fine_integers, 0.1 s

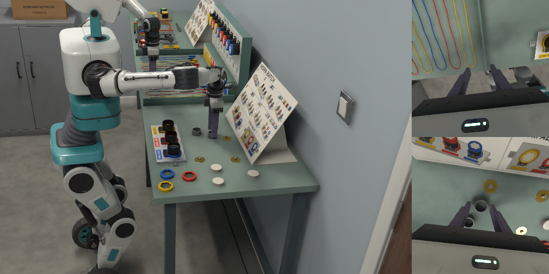R 504 -179 31, 0 0 -100, -14 -99 0, 58. L 330 194 131, 0 0 -100, -13 -99 0, 60. Base. Camera -80 -1683 937, 30 81 -50, 95 -32 5
50363,-17860,3069,-31326,2168,29,5807,33021,19443,13134,-31340,2042,53,6022,0,0,0

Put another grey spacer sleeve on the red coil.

50364,-17857,3089,-31322,2170,9,1807,33021,19442,13132,-31339,2044,53,6022,0,0,0
